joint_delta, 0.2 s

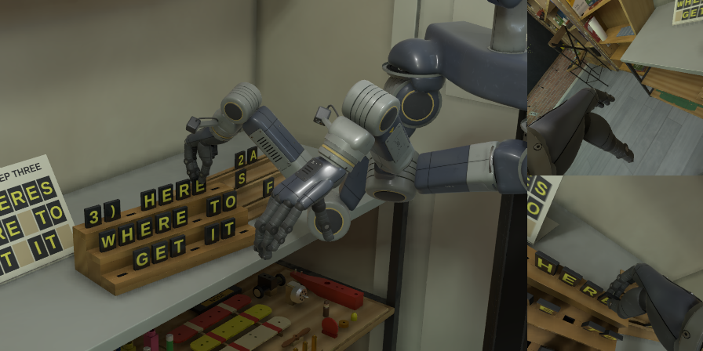R joints 21 36 9 102 -34 -102 27, 437 -492 141, 2 -8 -100, 27 -96 8, 3, tips 15 37 124, 24 54 125, 6 56 125, -10 43 56, -22 42 51. L joints -56 76 53 104 -60 -98 -32, 505 114 261, 0 0 -100, -100 0 0, 96, tips 15 12 123, 21 -106 124, 4 -106 125, -13 -107 122, -28 -104 102. Torso joints 562. Base. Camera 1078 1220 843, -40 -85 -36, -91 42 2

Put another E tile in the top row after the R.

R499499500499500501501501t500499500i500502500m500502500r500500500l500500500 B500500500
